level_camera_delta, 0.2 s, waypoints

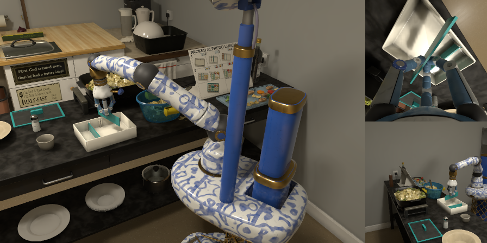R -337 732 1351, 7 100 5, -68 8 -72, 1, tips 0 -10 147, 7 5 146, -5 5 146. Base. Camera 1690, 1 50 87, 100 -2 0

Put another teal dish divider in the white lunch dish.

R487510502501494500499t500510495i490493493m511492493 B500500500
